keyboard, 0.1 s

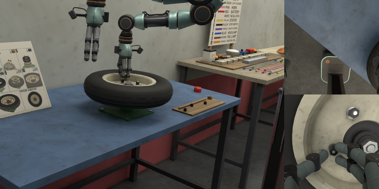R -52 379 1629, 0 100 0, 40 0 -91, 10, tips 0 -14 145, 12 13 147, -12 13 146. L -139 213 1212, 0 100 0, -1 0 100, 126, tips 0 75 145, 12 -74 147, -12 -74 147. Base. Camera 528, 2 27 96, 100 -9 0

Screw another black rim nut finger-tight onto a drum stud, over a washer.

R> a1 f1 q12
